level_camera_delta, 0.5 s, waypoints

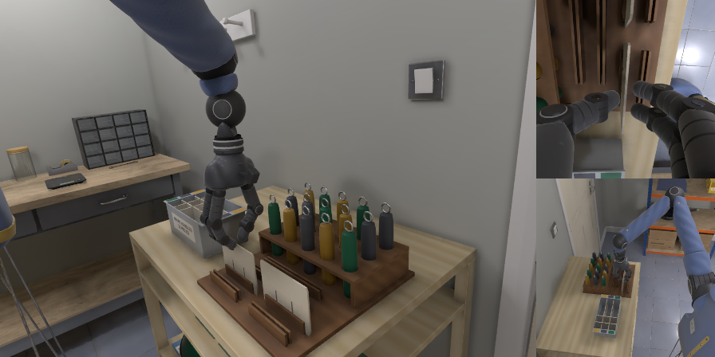R -101 307 640, -6 100 -4, -80 -7 -60, 14, tips 0 -19 176, 15 18 178, -15 18 178. Base. Camera 432, -3 28 96, 100 10 0

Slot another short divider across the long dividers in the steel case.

R500516500500500500501t500500500i500500500m500500500 B500500500
